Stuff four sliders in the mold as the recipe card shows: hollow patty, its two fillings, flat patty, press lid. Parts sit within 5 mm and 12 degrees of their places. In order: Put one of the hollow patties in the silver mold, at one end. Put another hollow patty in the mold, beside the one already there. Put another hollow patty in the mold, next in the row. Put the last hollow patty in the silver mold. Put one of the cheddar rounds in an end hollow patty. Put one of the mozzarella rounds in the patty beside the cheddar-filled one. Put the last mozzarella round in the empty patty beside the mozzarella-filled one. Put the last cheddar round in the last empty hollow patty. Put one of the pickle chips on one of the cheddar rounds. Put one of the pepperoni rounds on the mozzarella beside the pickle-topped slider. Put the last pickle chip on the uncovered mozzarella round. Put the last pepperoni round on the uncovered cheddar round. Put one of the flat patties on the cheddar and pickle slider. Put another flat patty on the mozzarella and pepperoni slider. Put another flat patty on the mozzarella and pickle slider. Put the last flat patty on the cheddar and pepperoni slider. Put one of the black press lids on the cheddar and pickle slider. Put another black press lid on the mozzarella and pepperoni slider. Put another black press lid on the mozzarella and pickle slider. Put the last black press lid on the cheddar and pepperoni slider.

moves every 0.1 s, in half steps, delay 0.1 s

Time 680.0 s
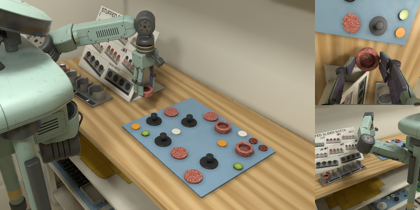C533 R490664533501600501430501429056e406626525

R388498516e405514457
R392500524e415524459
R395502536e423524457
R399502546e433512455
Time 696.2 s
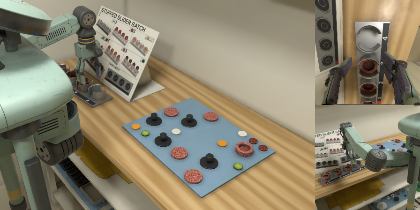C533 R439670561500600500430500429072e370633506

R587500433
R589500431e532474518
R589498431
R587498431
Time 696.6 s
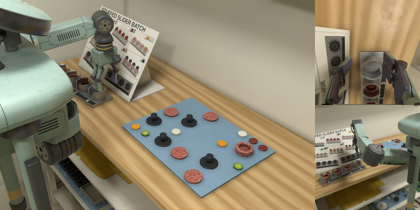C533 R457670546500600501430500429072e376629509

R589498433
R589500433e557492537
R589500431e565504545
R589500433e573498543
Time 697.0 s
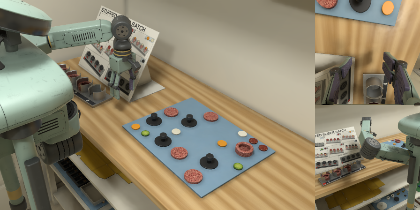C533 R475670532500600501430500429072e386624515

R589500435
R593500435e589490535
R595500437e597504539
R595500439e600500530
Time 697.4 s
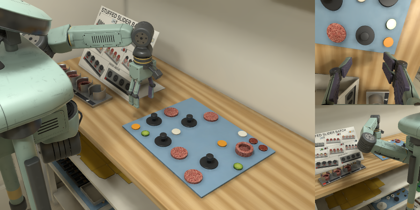C533 R494669519500600500430500429072e402623522

R595502439e604504526
R593502441e608514524
R595504445
R595504447
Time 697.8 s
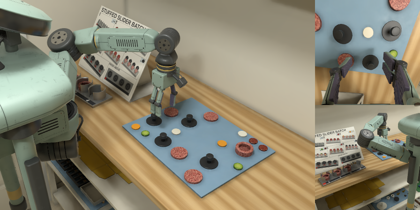C533 R513670506499600500430500429072e425624528

R597502445
R597502447e614518494
R599504446e616526490
R599506446
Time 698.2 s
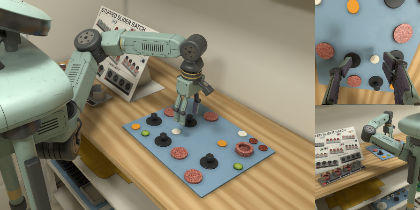C533 R533670495499600500430500429072e448623527

R599504446
R597504449
R601504448
R601504448
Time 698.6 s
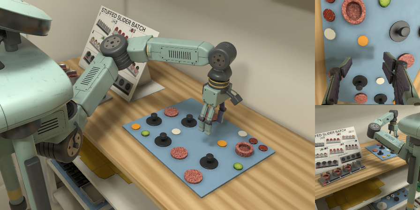C533 R553671484499600500430499429072e470625521

R599508448
R591514453
R569518465
R544516479
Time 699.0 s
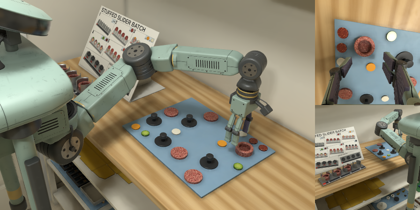C533 R573674473499600500430499429072e489627509

R520510494
R506504500
hold
hold
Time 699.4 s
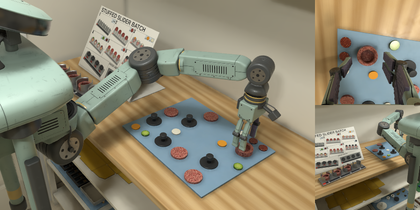C533 R577676471500600500430500429072e494629505

R500512500
R500526500
R500532500
R500526500
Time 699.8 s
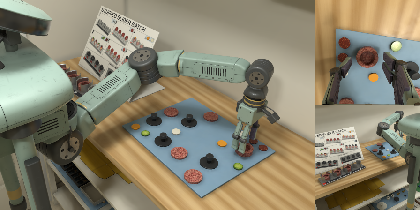C533 R577679471500600500430500429072e494630505

R500518500
R500510500
hold
hold
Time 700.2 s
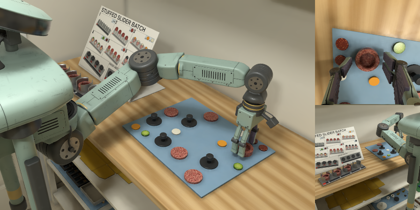C533 R577682471500600500430500429072e494632506

R500500500500500500483
hold
hold
hold
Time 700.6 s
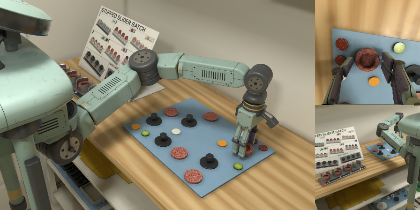C533 R577682471500600500430500429064e494632506

hold
hold
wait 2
R500482500
R498462502
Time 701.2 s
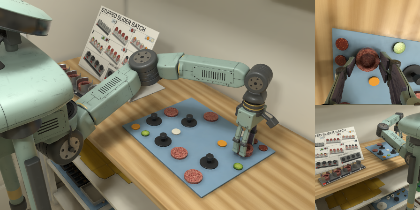C533 R577682471500600500430500429056e494632506

R486434508
R470418518
R443434537
R421466549
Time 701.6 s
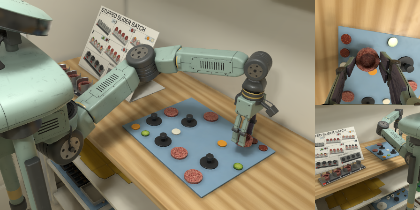C533 R574670473500600500430500429056e491626506

R409490557
R405498559
R405500557
R405500559
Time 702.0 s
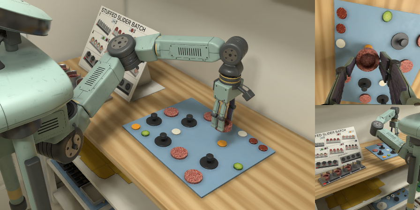C533 R557666484501600500430501429056e474623517

R405500559
R403502559
R405502557
R405502559
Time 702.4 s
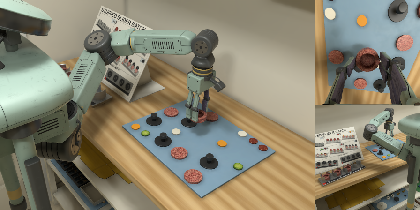C533 R537665496501600500430501429056e454624526

R405502559
R403502559
R405500557
R405500559
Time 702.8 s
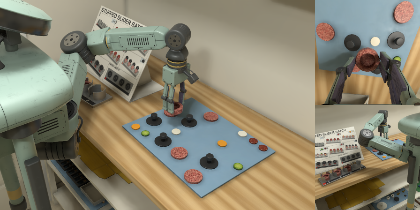C533 R518666508501600500430501429056e432627530

R403500559
R407502557e400498478
R405502559e400494470
R405500559e405500467
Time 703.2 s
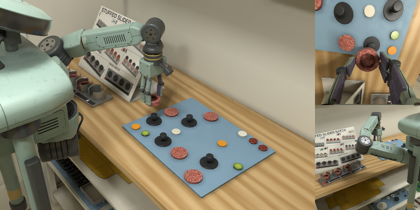C533 R498666520501600500430501429056e412631529

R407500559e409494459
R405500559e415492455
R403498557e423504459
R405500557e429496453
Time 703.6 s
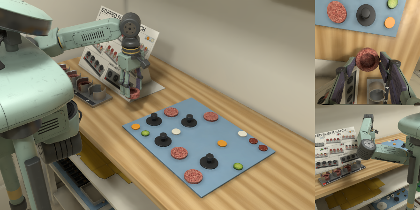C533 R479666532501600500430500429056e392629521

R405500561e437494453
R407500557e445508461
R409506557e451504461
R413512555e457492457
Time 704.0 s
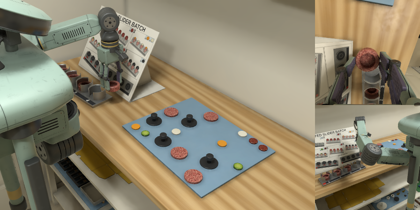C533 R459666545501600500430500429056e379631512

R429512543e469492466
R456512527
R484510510
hold
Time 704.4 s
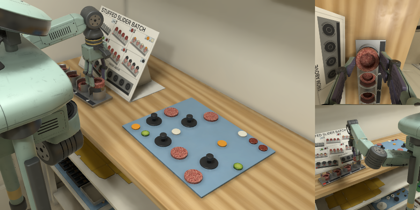C533 R445668553501600500430500429056e372631506

R500500500
hold
hold
R500506500
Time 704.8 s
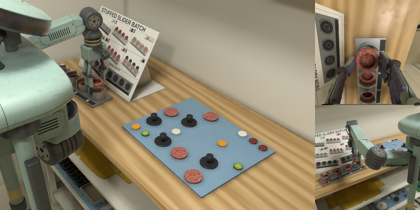C533 R444669554500600500430500429056e371631505

R500514500
R500520500
R500522500
R500522500
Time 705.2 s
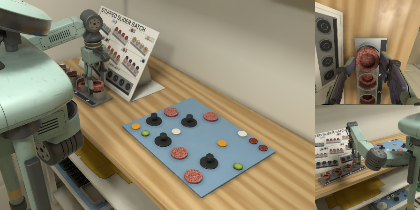C533 R444672554500600500430500429056e371632506

R500520500
R500514500
R500508500500500500516
hold
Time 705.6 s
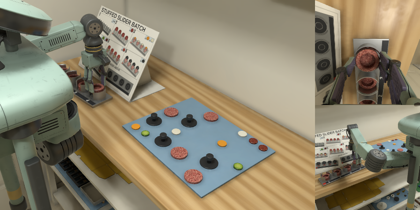C533 R444675554500600500430500429056e370634506

hold
hold
hold
hold
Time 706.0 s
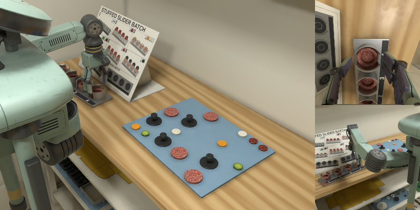C533 R444676554500600500430500429072e370634506

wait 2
R504484494
R512470484500500500474
R535472457
R559484429
R573494413
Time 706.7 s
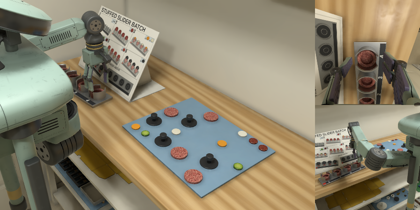C533 R447671550500600500430500429068e371632506

R577500407
R577504407
R573504411
R575504409e549494537
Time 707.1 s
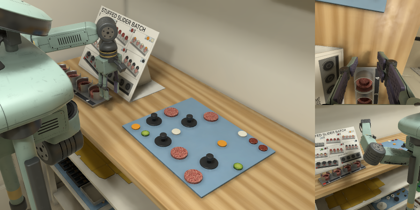C533 R462671531500600501430500429046e377627508

R577504407e559494541
R575510407e569502549
R571514411e575504549
R555518433e563504537
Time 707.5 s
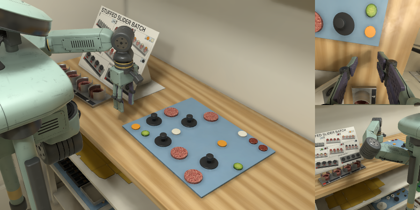C533 R477672513500600501430500429046e388624516

R533516459
R516510482
hold
hold
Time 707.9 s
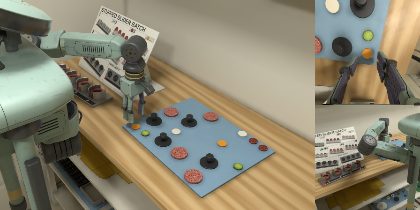C533 R485675503500600500430500429046e398624521

hold
R500516500
R500532500
R502540500
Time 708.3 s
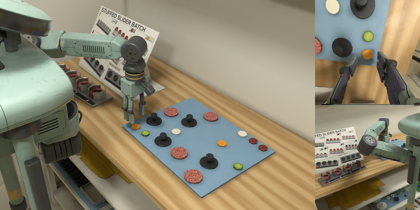C533 R486676503500600500430500429046e398625521

R502536500
R500528500
R498520500
R500512500
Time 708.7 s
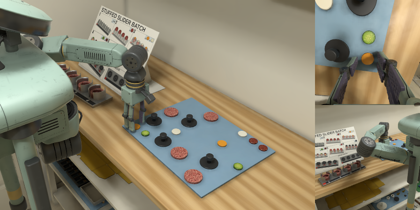C533 R486684503500600500430500429046e398627523

R500506500
hold
R500500500
R500500500500500500483
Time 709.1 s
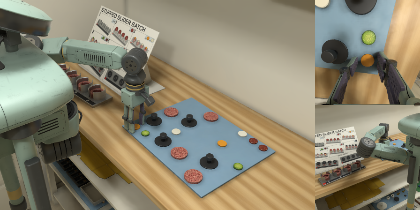C533 R486685503500600500430500429046e398628523

hold
hold
hold
hold
